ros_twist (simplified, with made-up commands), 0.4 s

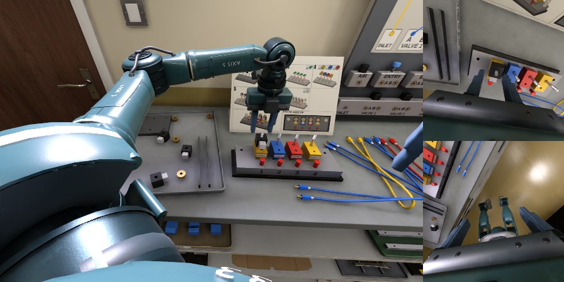R 349 -51 1206, 0 0 -100, 0 -100 0, 110. L 507 272 1036, 0 0 -100, 72 -70 0, 40. Base. Head 46 40. Camera 89 61 1354, 54 55 -64, 72 -70 0

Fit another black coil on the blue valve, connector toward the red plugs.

right_twist: {linear: {x: 0.000, y: 0.000, z: 0.000}, angular: {x: 0.00, y: 0.00, z: 0.00}}
right_gripper: {position: 0.110}
left_twist: {linear: {x: -0.090, y: 0.168, z: 0.005}, angular: {x: 0.01, y: 0.01, z: 1.49}}
left_gripper: {position: 0.046}
cmd_vel: {linear: {x: 0.000, y: 0.000}, angular: {z: 0.000}}
head: {pan: 0.00, tilt: 0.00}
